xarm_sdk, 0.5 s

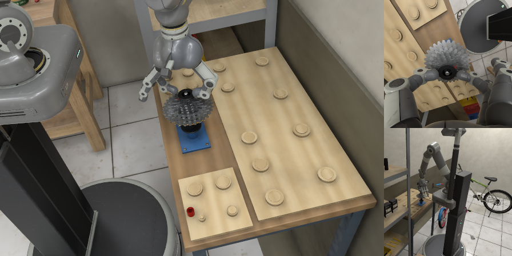R 426 19 963, 0 0 -100, -95 30 0, 38, tips 0 -32 158, 30 104 171, 0 29 160, -30 105 172. Base. Camera 507 -669 1567, -8 68 -73, 99 0 -11
arm.set_servo_cartesian([426.1, 19.3, 962.6, -179.9, -0.1, -107.6])
arm.set_gripper_position(213)
arm.move_thumb(0.0, -32.2, 158.0)
arm.move_index(30.3, 104.3, 171.3)
arm.move_middle(0.0, 29.3, 160.4)
arm.move_ring(-30.3, 104.7, 171.6)
base.move(0.0, 0.0, 0.0)

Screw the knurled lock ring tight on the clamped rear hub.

arm.set_servo_cartesian([426.5, 18.0, 962.4, -179.9, -0.2, -60.2])
arm.set_gripper_position(210)
arm.move_thumb(0.0, -31.8, 158.2)
arm.move_index(30.3, 124.2, 157.6)
arm.move_middle(0.0, 29.0, 160.3)
arm.move_ring(-30.3, 123.2, 158.1)
base.move(0.1, 0.0, 0.0)
